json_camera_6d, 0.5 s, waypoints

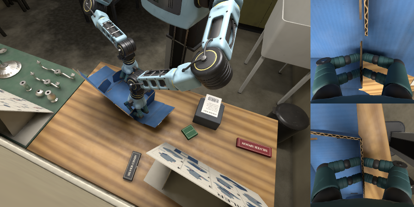R -133 -138 971, -1 54 84, 70 -60 40, 0, tips 19 -8 106, 19 5 104, -19 7 103, -19 -7 103. L -93 46 851, -11 62 77, 74 57 -36, 0, tips 19 6 109, 19 -9 108, -19 -8 107, -19 6 107. Base. Camera 776, 0 -54 -84
{"right": {"position": [-0.133, -0.138, 0.971], "rotation": [-0.718, -0.589, 0.371, 0.696, -0.598, 0.397], "gripper": 0.000, "thumb": [0.019, -0.008, 0.106], "index": [0.019, 0.005, 0.104], "middle": [-0.019, 0.007, 0.103], "ring": [-0.019, -0.007, 0.103]}, "left": {"position": [-0.093, 0.046, 0.851], "rotation": [0.664, -0.533, 0.523, 0.739, 0.571, -0.357], "gripper": 0.000, "thumb": [0.019, 0.006, 0.109], "index": [0.019, -0.009, 0.108], "middle": [-0.019, -0.008, 0.107], "ring": [-0.019, 0.006, 0.107]}, "base": [0.000, 0.000, 0.000]}

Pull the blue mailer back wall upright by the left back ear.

{"right": {"position": [-0.134, -0.137, 0.973], "rotation": [-0.716, -0.589, 0.375, 0.698, -0.600, 0.391], "gripper": 0.000, "thumb": [0.019, -0.005, 0.106], "index": [0.019, -0.001, 0.099], "middle": [-0.019, -0.003, 0.092], "ring": [-0.019, 0.003, 0.094]}, "left": {"position": [-0.085, 0.048, 0.873], "rotation": [0.667, -0.538, 0.515, 0.738, 0.570, -0.361], "gripper": 0.000, "thumb": [0.019, 0.003, 0.107], "index": [0.019, -0.004, 0.105], "middle": [-0.019, -0.005, 0.107], "ring": [-0.019, 0.002, 0.106]}, "base": [0.000, 0.000, 0.000]}
